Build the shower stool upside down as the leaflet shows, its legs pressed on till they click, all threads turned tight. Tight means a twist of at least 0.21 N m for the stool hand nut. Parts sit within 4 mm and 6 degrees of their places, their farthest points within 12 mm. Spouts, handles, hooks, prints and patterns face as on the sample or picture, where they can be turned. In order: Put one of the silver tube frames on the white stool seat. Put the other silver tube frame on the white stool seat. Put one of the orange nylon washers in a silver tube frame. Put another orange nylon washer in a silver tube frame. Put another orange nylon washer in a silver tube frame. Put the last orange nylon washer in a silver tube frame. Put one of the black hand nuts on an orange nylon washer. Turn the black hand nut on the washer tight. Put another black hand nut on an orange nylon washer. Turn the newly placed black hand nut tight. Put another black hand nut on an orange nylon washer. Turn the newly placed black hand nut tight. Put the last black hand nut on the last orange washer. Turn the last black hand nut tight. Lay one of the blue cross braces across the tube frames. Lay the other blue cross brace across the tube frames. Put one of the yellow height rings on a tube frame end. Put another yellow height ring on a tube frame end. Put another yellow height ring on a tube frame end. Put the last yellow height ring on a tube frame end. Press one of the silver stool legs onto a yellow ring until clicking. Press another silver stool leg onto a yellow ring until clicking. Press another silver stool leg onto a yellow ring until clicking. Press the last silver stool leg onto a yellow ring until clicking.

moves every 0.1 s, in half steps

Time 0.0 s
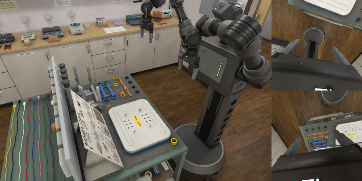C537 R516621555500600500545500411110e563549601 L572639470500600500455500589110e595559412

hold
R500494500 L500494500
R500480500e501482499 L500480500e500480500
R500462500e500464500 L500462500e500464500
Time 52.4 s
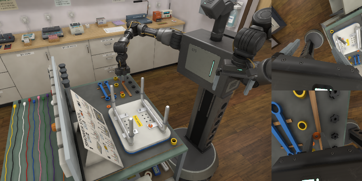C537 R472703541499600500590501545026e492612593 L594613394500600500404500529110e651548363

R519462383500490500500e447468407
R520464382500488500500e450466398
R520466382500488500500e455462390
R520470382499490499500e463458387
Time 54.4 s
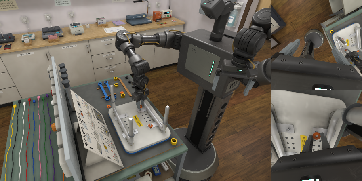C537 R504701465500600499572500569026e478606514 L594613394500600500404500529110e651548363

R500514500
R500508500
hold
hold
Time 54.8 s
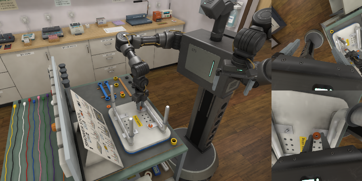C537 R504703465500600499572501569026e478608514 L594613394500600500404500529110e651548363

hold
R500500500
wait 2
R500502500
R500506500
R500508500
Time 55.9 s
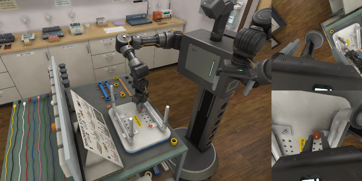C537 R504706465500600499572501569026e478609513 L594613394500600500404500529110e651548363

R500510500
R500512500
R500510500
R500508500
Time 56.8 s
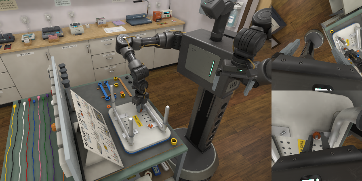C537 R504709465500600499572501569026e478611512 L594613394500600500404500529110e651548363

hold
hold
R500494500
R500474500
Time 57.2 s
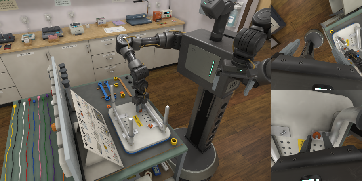C537 R504708465500600499572500569036e478611512 L594613394500600500404500529110e651548363

R497448500500504500505
R480426495500512500500
R462418494500518500500
R448432500501520499500
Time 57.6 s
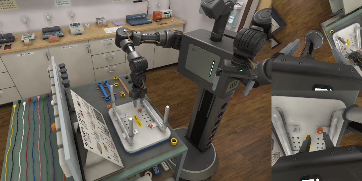C537 R499694464500600499578501563041e478602516 L594613394500600500404500529110e651548363

R441456519501520499500
R441482552500522500500e491484565
R442498583500524500500
R448510599500526500500
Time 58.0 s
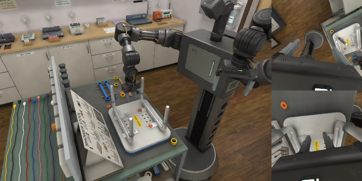C537 R488690476500600500586500550041e477598528 L594613394500600500404500529110e651548363

R453514606500526500500
R458518606501518501500
R461520606e505512606
R463524605e511514603
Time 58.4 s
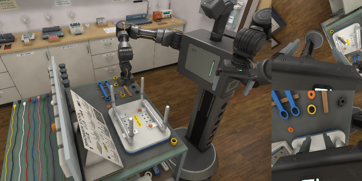C537 R480694497500600500591500541041e476601550 L594613394500600500404500529110e651548363

R463524605500502500500e516516603
R463528605e520522598
R464534603e525524594
R466542592e524528580
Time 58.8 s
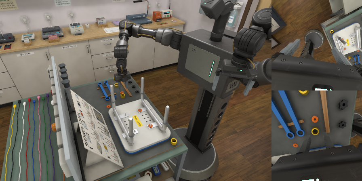C537 R472700517500600500592500540041e480605569 L594613394500600500404500529110e651549363

R472546577e521530560
R483548547e509524528
R495546520e502522507
R499530504
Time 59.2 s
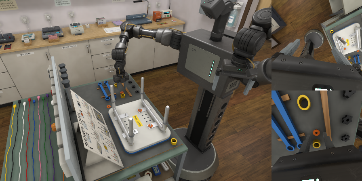C537 R469710526500600500591500540041e483610577 L594613394500600500404500529110e651548363

R500512500
hold
hold
hold
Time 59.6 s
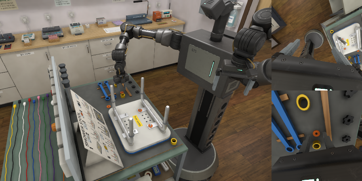C537 R469710526500600500592500540041e483611577 L594613394500600500404500529110e651549364

R498514496
R498528493
R500536494
R500532497
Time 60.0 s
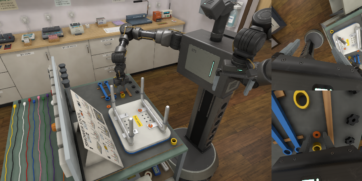C537 R469715525500600500592500540041e482613575 L594613394500600500404500529110e651549364

R500520500
hold
hold
R501500501500498500460
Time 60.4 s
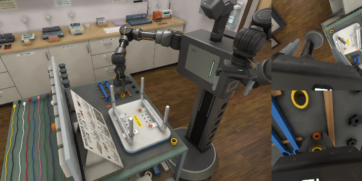C537 R469717525500600500591500540041e481615575 L594613394500600500404500529110e651549364

R500500500
hold
hold
hold
hold
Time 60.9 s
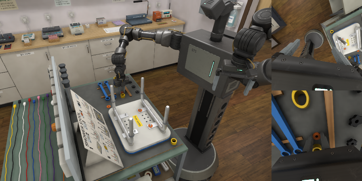C537 R469717525500600500591500541025e481615575 L594613394500600500404500529110e651549364

R501476499500502500500
R504452493
R511436464500506500500
R523436434500510500500
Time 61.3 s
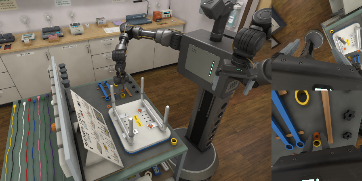C537 R471708521500600500592501538025e482611575 L594613394500600500404500529110e651549364

R532440407501512499500e476460423
R536446397501514499500e476462409
R537450390501514499500e478464397
R540456390500514500500e484472397
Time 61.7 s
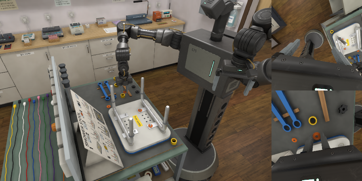C537 R477697500500600500596500530025e477604558 L594613394500600500404500529110e651548363

R540458390500514500500e490472390
R539460388500514500500e496468393
R536462386500514500500e507454384
R531464384499514499500e516456383
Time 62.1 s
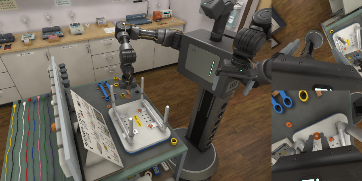C537 R485690478500600501598500520025e476598536 L594613394500600500404500529110e651548363

R524470383500512500500
R513482392500512500500
R490504414499512501500
R468528440497510500500
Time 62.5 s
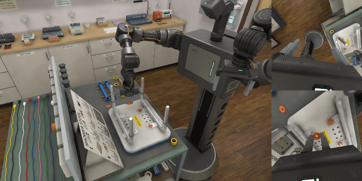C537 R486688458500600501599500512025e480595515 L594613394500600500404500529110e651548363

R461552466497510500500
R465566481500508500500
R477558492499506501500
R491542497499502501500
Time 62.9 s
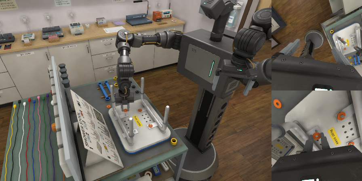C537 R480699454500600500600500507025e480603510 L594613394500600500404500529110e651548363

R499528501e499514499
R500522503e500508497
R499514501
R500508500
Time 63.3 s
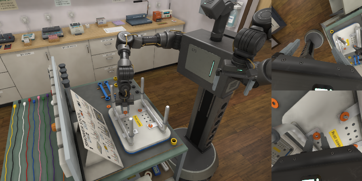C537 R480703455500600500600500507025e480606509 L594613394500600500404500529110e651549363

hold
R500502500
hold
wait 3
R500504500
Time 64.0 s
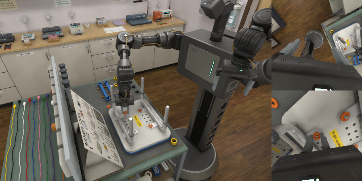C537 R480703454500600500600500507025e480606509 L594613394500600500404500529110e651548363

R500508500
R501512501
R500512500
R500512500
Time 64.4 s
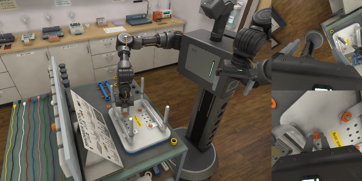C537 R480706454500600500600500507025e480607509 L594613394500600500404500529110e651548363

R500510500
R501510501
R500510500
R500512500
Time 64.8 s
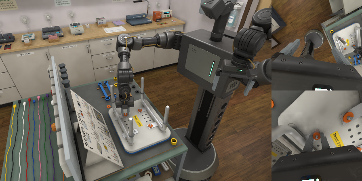C537 R480708455500600500600500507025e480609508 L594613394500600500404500529110e651548363

R500508500
hold
hold
R500500500500500500511
hold
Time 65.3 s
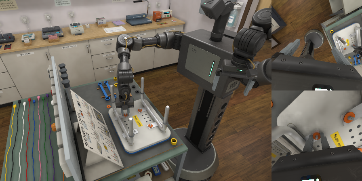C537 R480709455500600500600500507029e480610508 L594613394500600500404500529110e651548363

hold
hold
R500496500
R500472500
R499440501500500500505
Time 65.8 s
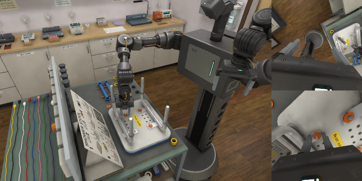C537 R480707455500600500600500507036e480609508 L594613394500600500404500529110e651548363

R500408503
R500390506e506422520
R498380511
R495380517e515408528
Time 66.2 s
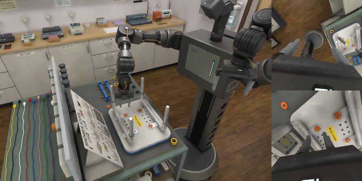C537 R479687456500600500600500507041e481595513 L594613394500600500404500529110e651549363

R493382529e518406536
R487388543e519412550
R483412569e511434570
R475440589e510444586
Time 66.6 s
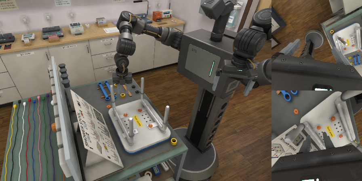C537 R477665464500600500600500507041e484578523 L594614394500600500404500529110e651549363

R465480605e502470595
R458518606e493500592
R451552591e480540574
R442572569
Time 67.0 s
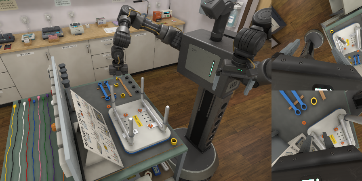C537 R470666483500600499600500507041e483577541 L594613394500600500404500529110e651548363

R436590539
R434598512
R436602492
R440604482e479584458
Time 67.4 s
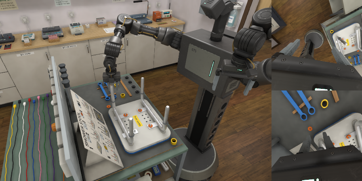C537 R457685488501600500600499507041e478590540 L594613394500600500404500529110e651548363

R447608481
R456606483
R470590488
R487570493
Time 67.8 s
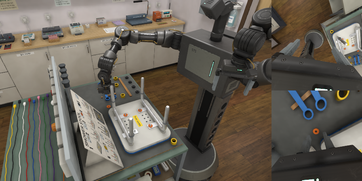C537 R448705485501600500600499507041e475606532 L594613394500600500404500529110e651549363

R498538496
hold
hold
hold
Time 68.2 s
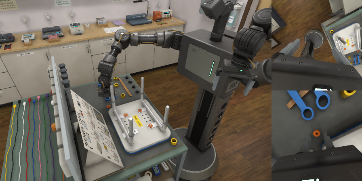C537 R448710485500600500600500507041e475610531 L594613394500600500404500529110e651549363

hold
R500514497
R500528494
R500536494
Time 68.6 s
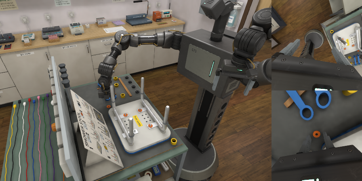C537 R448714484500600500600500507041e475612530 L594613394500600500404500529110e651549363

R500532497
R500522500
hold
hold
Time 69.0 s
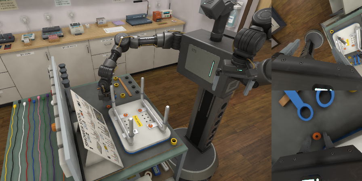C537 R447717484500600500600500507041e475615529 L594613394500600500404500529110e651549363

R500498500500500500460
hold
R500500500
hold
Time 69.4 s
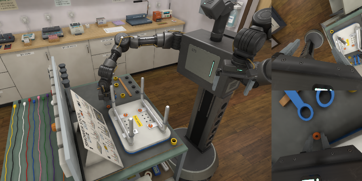C537 R447717484500600500600500507026e475615529 L594613394500600500404500529110e651549363

hold
hold
R501472501
R503442500
R506410500
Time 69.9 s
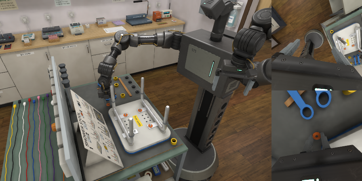C537 R448710484500600500600500507026e475611530 L594613394500600500404500529110e651549363

R516394501
R534390502
R554398504
R579428506501504499500e508448535
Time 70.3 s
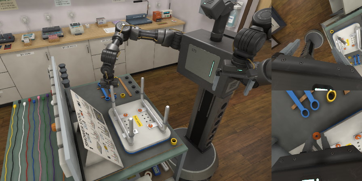C537 R455690484499600500600501507026e476599537 L594613394500600500404500529110e651549363

R601456504501510499500e507464528
R611486489501520499500e503486506
R609500468500532500500e501498479
R595510439500538497500
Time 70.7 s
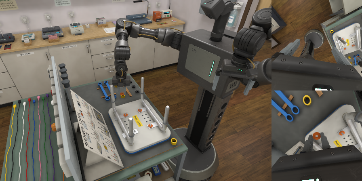C537 R476686481499600500600501491026e477594538 L594613394500600500404500529110e651549363

R578512414500538497500
R560512397501538499500
R546512389500538500500e517510388
R536510386499534501500e528494384
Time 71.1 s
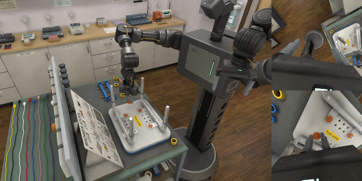C537 R487689461500600501594500465026e478597519 L594613394500600500404500529110e651548363

R528510384497528500500e537496384
R521510383497516500500e541506388
R520514385e546516392
R520518385500502500500
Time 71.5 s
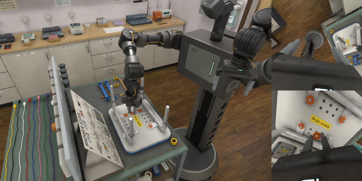C537 R492691438500600500590500456026e486597497 L594613394500600500404500529110e651548363

R520524387
R517532409499500501500
R512536434
R504536466
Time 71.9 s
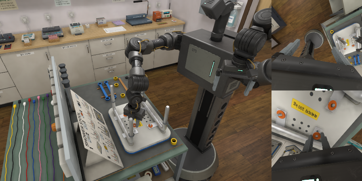C537 R495698421500600500590500456026e497604479 L594613394500600500404500529110e651548363

R501530487
R499526499
R499522501
R501514501
